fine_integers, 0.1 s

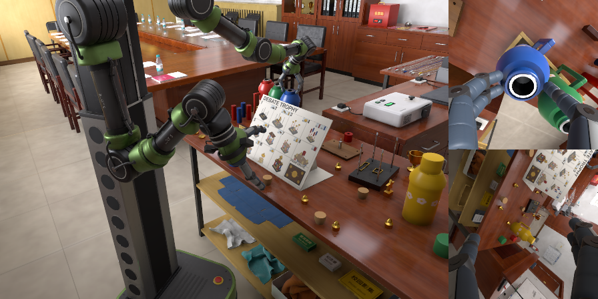R 459 -124 357, 26 76 -60, -29 65 70, 126, tips 0 -75 146, 12 74 147, -12 74 147. L 268 828 230, 0 0 -100, -100 4 0, 59, tips 0 39 146, 12 -38 147, -12 -37 146. Base. Camera 729 -830 776, -41 79 -46, 90 44 -5
45851,-12387,35718,-2198,25198,11584,12610,0,-7487,14558,1151,7368,14672,-1152,7368,14672,26787,82796,22970,-21726,22675,4,5911,0,3879,14565,1152,-3761,14678,-1151,-3724,14646,0,0,0

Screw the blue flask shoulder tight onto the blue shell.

45872,-12350,35710,-2199,25199,11582,12610,0,-7487,14558,1151,7368,14672,-1152,7368,14672,26864,82806,22947,-21766,22653,-12,5744,0,3625,14568,1152,-3526,14679,-1152,-3486,14648,-13,6,0
